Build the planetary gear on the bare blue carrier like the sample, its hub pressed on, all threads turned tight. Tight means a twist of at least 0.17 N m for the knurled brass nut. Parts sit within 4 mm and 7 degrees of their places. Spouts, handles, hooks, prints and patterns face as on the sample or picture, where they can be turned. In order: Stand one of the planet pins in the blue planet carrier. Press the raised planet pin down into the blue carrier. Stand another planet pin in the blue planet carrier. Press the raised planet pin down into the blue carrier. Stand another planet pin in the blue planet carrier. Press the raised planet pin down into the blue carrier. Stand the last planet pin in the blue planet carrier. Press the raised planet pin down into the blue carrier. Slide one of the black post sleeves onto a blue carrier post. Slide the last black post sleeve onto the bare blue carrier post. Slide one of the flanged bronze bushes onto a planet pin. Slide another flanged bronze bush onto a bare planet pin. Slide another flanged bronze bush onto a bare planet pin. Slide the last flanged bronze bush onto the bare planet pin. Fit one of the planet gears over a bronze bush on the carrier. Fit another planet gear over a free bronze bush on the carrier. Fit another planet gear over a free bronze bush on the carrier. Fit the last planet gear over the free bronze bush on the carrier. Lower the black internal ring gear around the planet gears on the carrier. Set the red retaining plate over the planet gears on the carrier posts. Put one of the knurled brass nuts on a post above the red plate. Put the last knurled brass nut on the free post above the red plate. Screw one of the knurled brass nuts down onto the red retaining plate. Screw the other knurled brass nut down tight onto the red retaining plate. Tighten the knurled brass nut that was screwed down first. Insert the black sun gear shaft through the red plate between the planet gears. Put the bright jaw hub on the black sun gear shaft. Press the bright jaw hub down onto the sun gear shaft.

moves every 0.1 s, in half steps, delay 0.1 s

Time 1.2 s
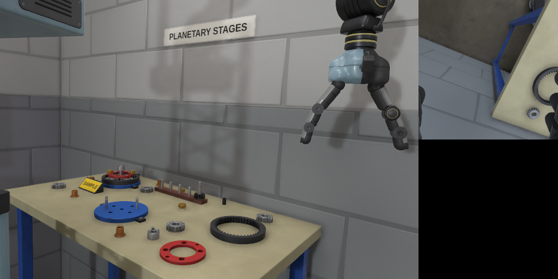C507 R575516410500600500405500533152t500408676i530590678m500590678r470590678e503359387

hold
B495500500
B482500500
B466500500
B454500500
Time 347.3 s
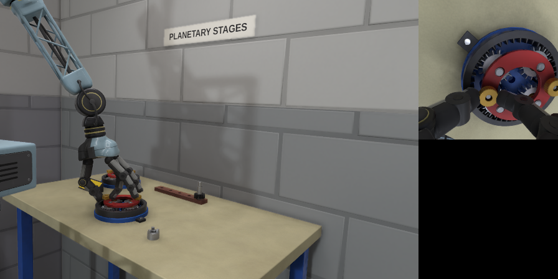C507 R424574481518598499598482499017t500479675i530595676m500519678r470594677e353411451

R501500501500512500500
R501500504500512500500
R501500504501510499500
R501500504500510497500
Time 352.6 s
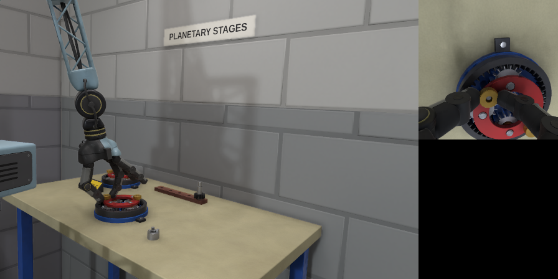C507 R424574481513598513569482570018t500479675i530617663m500520678r470618663e388398442

R500498503500522500500i500492505r500492506
R501498501500526500500i500492505r500492505
R500498500500530500500i500492505r500492505
R500498500501530499500i500492505
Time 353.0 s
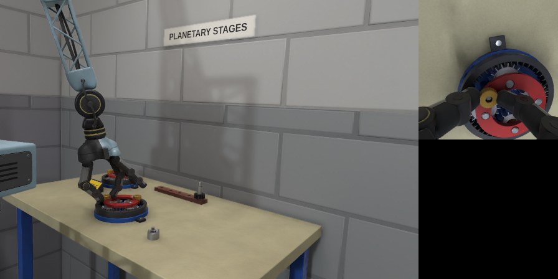C507 R424574481514598510579482558017t500479675i530607670m500519678r470607670e378400445

R499498501500530497500i500492505r500494503
R501500501499530499500e430524515
R501500501500524500500i500496502r500495502
R501500501501516499500r500495502
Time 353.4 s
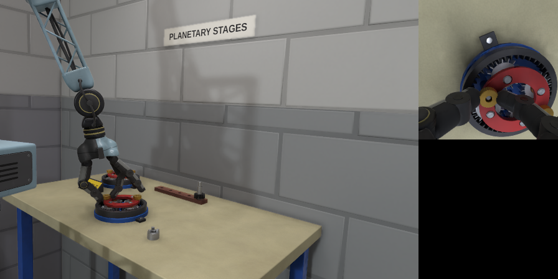C507 R424574481516598507590482541017t500479675i530599675m500520678r470601674e367404447

R501500499500496500500r500495502
R500500503
Ri500499500
hold
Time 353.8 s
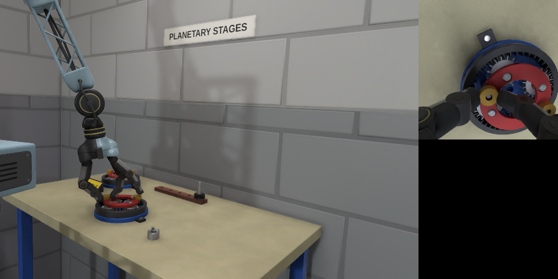C507 R425574480516599506590483541017t500479675i530597676m500519678r470596676e368403447

hold
R500500506501506499500i500499500m500458476
R498498507503512497500
R498498507503516497500
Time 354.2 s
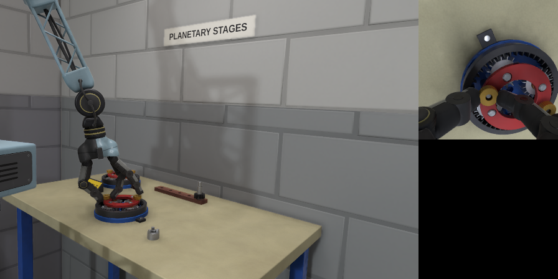C507 R424574480517598506591482537017t500479675i530595676m500520678r470595676e366404447

R500500508501520499500
R500500508501522499500
R500500508501522499500
R500498508501522499500
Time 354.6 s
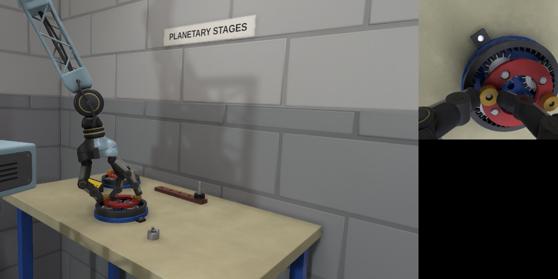C507 R424574481518598504595482524017t500479675i530595676m500520678r470595676e359407449

R500500508501520499500
R501500507501516499500
R501500504500512500500
R501500504500508500500
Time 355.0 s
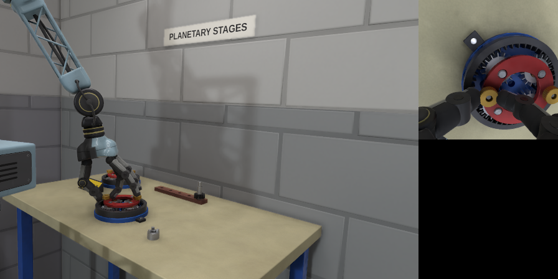C507 R424574481518598502598482511017t500479675i530595676m500520678r470595676e354410450

R501500504501506499500
R501500504501506499500
R501500504500508500500
R501502504500514500500
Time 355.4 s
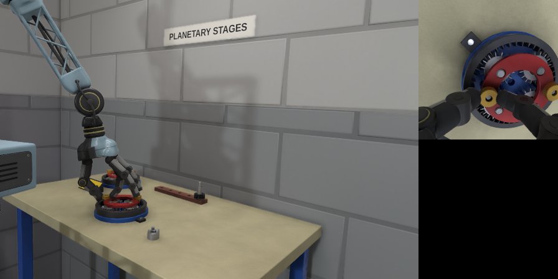C507 R424574481518598502598482507017t500480675i530595676m500520678r470595676e352411450

R501500504500518500500
R501500504501516499500
R501502501500512497500
R501502501500508500500
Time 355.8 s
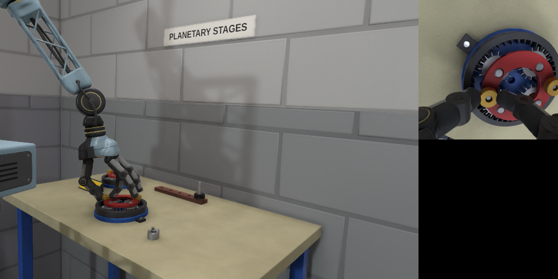C507 R424574482518598500598482496017t500480675i530595676m500520678r470595676e348413451

R501502501500508500500
R501500501500508500500
R501500501500508497500
R503502500500510500500
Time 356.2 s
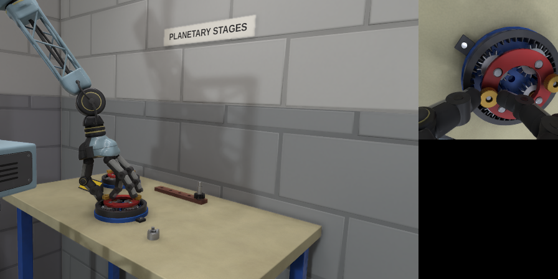C507 R424574482518598499598482492017t500480675i530595676m500520678r470595676e347415451

R503502500500510500500
R501502499500508500500
R500502497499508499500
R502502496500508500500t500527488e484512504
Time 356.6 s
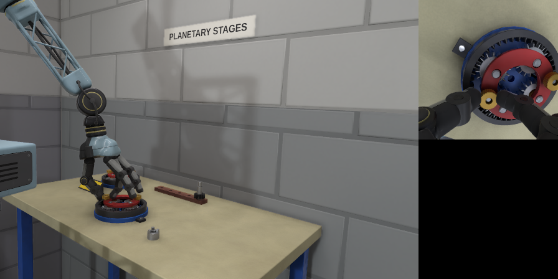C507 R424574482518598498597482486017t500480675i530595676m500520678r470595676e345416452

R502502496500508500500e484512504
R502502496500514500500e486514505
R502502496499518499500
R500502497499522499500
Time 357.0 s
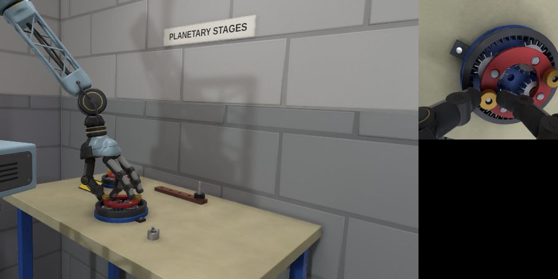C507 R424574483518598497596482477016t500480675i530595676m500519678r470595676e342419453

R500502494499522499500
R500502494500522500500
R500502494500522500500
R499502493499518501500
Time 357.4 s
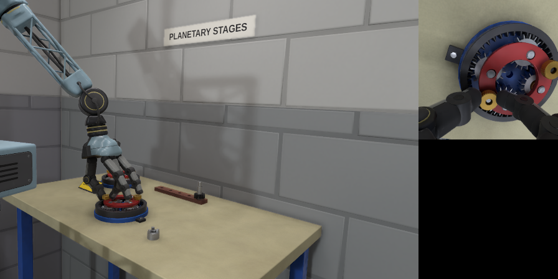C507 R424574483518598494592481465016t500480675i530595676m500519678r470595676e339422454

R499502493499512501500
R498502491499508501500
R498502491499508499500
R496504490497508500500
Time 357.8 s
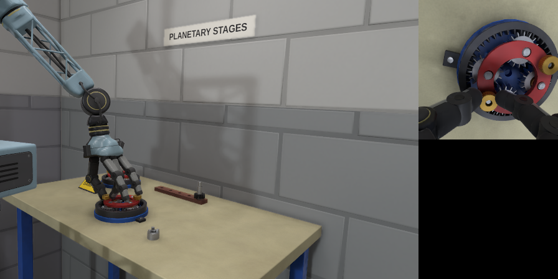C507 R425573484517598493588482456013t500481675i530595676m500518677r470595676e337424455

R493506487499510501500t500526487m500465481
R495508486499514501500
R494508484499516501500
R492508486497512503500
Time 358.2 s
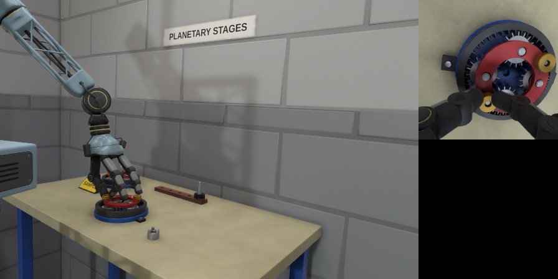C507 R425573484517598492584481449009t500482675i530595676m500514675r470595676e335426455

hold
hold
R494508484t500518492m500473487
R494506484497498503500t500506498m500490496
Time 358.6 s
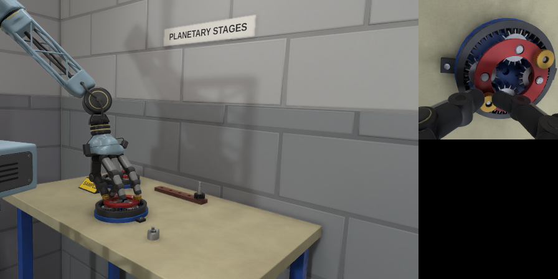C507 R425573484517598491582481446008t500483674i530595676m500515675r470595676e335427456

R494508484499488501500t500499500m500500501
R494508484500474503500m500501500
R494508484498450504500t500500499e536460489
R496508487497430503500m500500499
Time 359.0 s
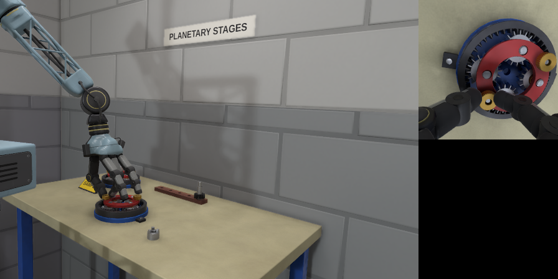C507 R424573483518598494591481463015t500479675i530595676m500517675r470595676e339422454

R496506490499424501500t500500499m500502500
R498506491501424501500t500496500i500510495m500506501r500510495
R500504494501424501500t500494500i500517491m500508502r500519489
R502502496500432500500t500493501i500517490m500508503r500520488
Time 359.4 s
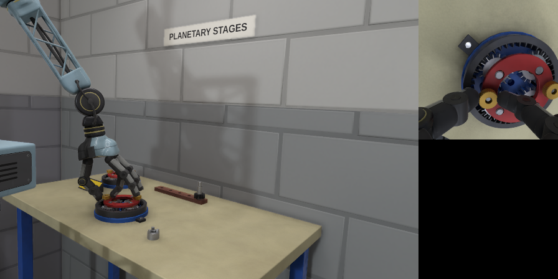C507 R424574482518598504597481516025t500475675i530603672m500523676r470604671e357408449

R500498497500440500500t500496501i500516489m500504502r500518488e590458480
R499498499499446501500i500513490m500500501r500511492
R500500497500450503500i500510493r500507494e581472482
R501500499501458501500i500506495r500503497
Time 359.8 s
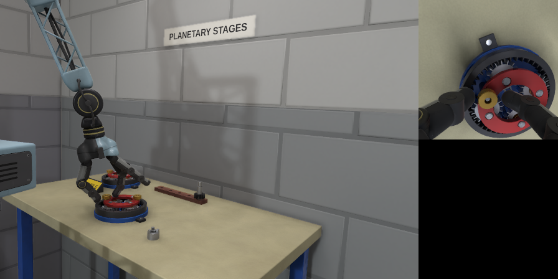C507 R424574482515598510582482554032t500471676i530621660m500527678r470621660e374401445

R501500499501468501500i500503497r500505496
R500498500500478500500
R500500500500486500500i500503497r500503497
R500500500500490500500i500503497
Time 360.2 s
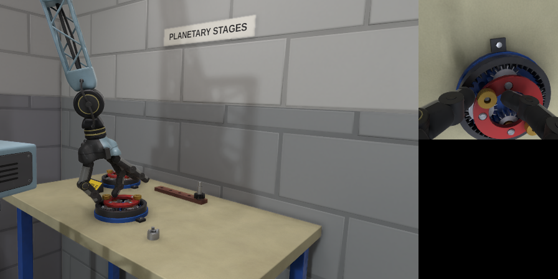C507 R424574481514598513572481567032t500471676i530620661m500526678r470624657e383398443

R501500499501490501500i500503497
hold
R500500500500496500500i500503497m500501500
Ri500503497
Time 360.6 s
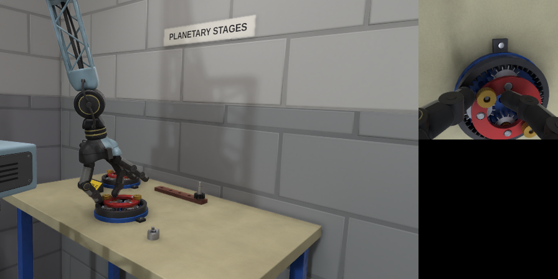C507 R425574481513598514568481571032t500471676i530618663m500526678r470624657e389397442

hold
hold
hold
R499502499499502501500t500502500i500509492m500498500
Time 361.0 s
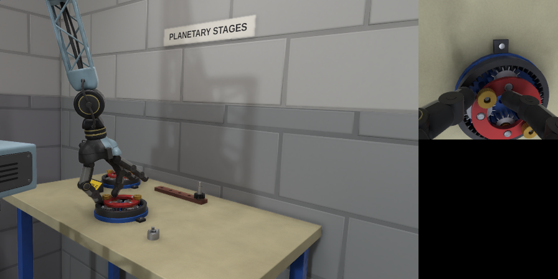C507 R424574481513598514567481571032t500471676i530616665m500526678r470624657e388397442

R500502497t500505500m500495500
hold
Rt500505500m500495500
Rt500505500m500495500
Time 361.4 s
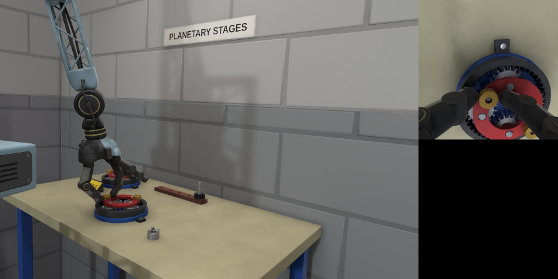C507 R424574481512598513568482571025t500475676i530620661m500523678r470624657e387398442

Rt500500501m500495500
Rt500501500m500499500
Rt500511496i500503498m500483493r500497503
Rt500522490i500499501m500468484r500493506
R500500500500508500500t500529486i500495504m500458476r500493506
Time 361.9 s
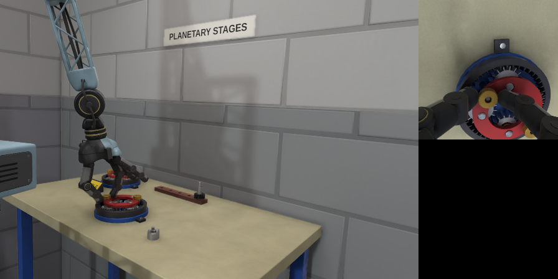C507 R424574481512598513568482571020t500477676i530621660m500520678r470623658e387398442

R500498500500514500500i500491507m500459477r500492506
R500498500500518500500i500492506r500492506
R501498499500520500500i500492506r500492506
R500498500499522499500i500493505r500492505
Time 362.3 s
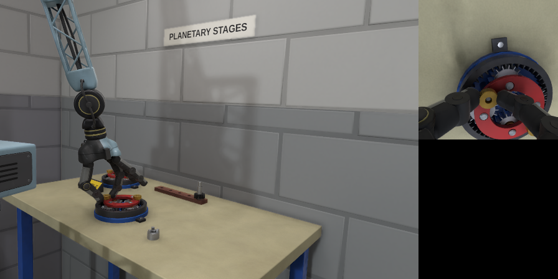C507 R424574481513598512575482564017t500479675i530613667m500519677r470613666e381399444

R500498500499522499500r500492505
R500498500501522499500i500499501r500493504
R500500500501522499500r500492504
R500500500500522500500
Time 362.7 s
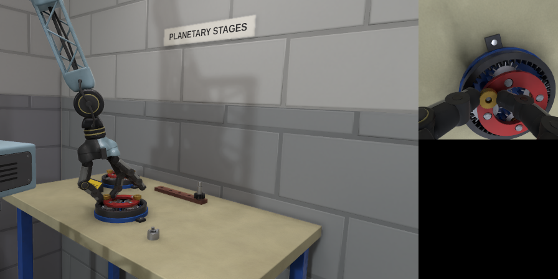C507 R424574481515598510584482551017t500479675i530608670m500519677r470604672e372402446

R500498500500520500500r500494503
R500500500500516500500m500459477r500494503
R501500499500500500500
hold
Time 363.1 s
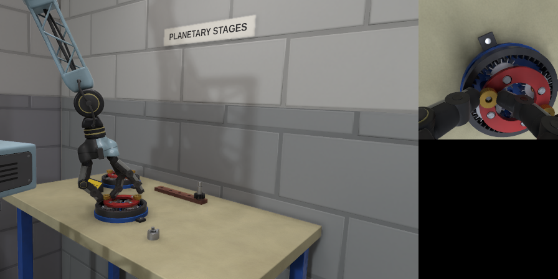C507 R424574481516598507589483541017t500479675i530607671m500519677r470596676e367404447

hold
hold
hold
R501498499t500524489i500501499m500462480
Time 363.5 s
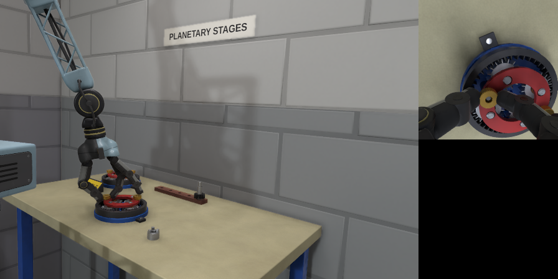C507 R424574481515598508588483544017t500479675i530607671m500519677r470595676e368403447

Rt500511496m500482493
R500498500t500499500i500501500m500499500
Rm500501500
hold
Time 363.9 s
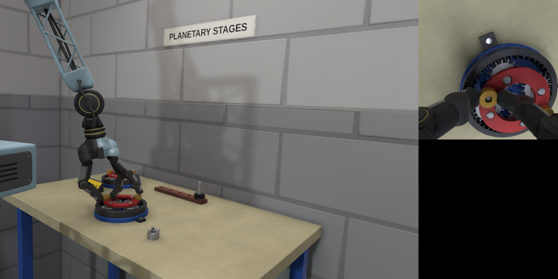C507 R424574481515598508588483544020t500477675i530605672m500521678r470595676e368403447

Rt500500499m500500499
Rt500499499i500499501m500501499
R500498500t500496500m500504500
R500486500t500496500i500500501m500504500
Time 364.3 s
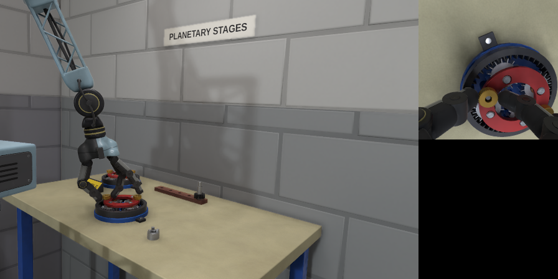C507 R424574481516598508588483543025t500475675i530607671m500523677r470595676e368403447

R503472500t500499501i500517487m500500501r500530480
R508448503500502500500t500503500i500518486m500493499r500529481
R519432509499504501500t500513496i500512491m500478492r500518489
R550440528499512501500t500500501i500507494m500500501r500509493
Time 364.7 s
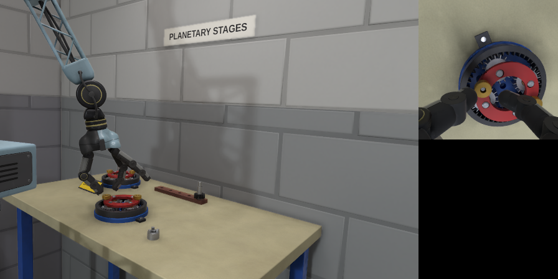C507 R426564482515599508589483542016t500477674i530621660m500516676r470621660e362400440

R583462543499522501500t500498501m500506502
R601480554498526504500m500511504r500503497e516542556
R604484554498526504500
R601486551498526504500
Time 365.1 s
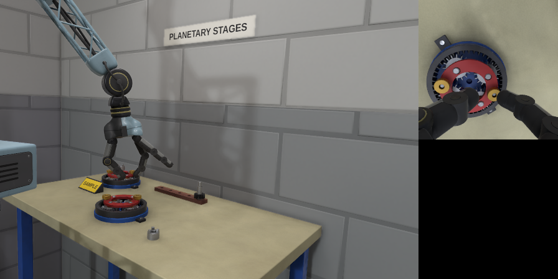C507 R445558492513599504595486527023t500476675i530624657m500522678r470624657e364407450

R601490554500524503500
R601496554500524503500
R603498552500526503500e554558559
R603500552501526504500e558560558
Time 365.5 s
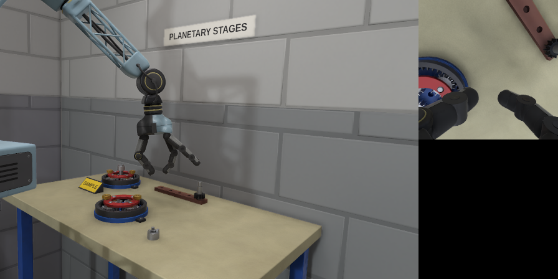C507 R466556503511599500599489509024t500476675i530625657m500522678r470625657e375418463

R603502552503526503500
R598508551503524503500
R593514548503522503500
R578520540501520501500
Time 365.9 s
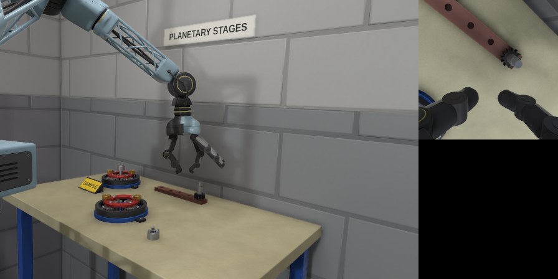C507 R487558514508600499599492491024t500476675i530625657m500522678r470625657e390432473

R558524531501516501500
R533524518503508500500
R517520509
R504510502501500499500
